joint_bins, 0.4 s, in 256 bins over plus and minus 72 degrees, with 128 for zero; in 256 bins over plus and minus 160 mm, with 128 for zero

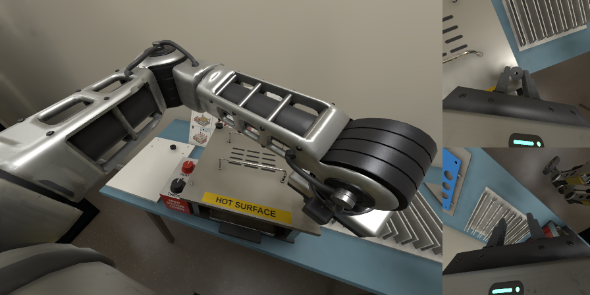R joints 117 90 -91 124 -77 108 -17, 311 -374 1132, 9 0 -100, -80 60 -7, 43. L joints 99 2 -90 116 -107 85 -93, 320 -103 1059, 37 -21 -90, -50 -87 0, 26. Torso joints 464. Base. Head 20 42. Camera 118 29 1344, 70 26 -67, 35 -94 0

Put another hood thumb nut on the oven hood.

128 128 128 128 128 128 128 100 127 128 126 129 126 127 129 0 128 128 128 128 128 128
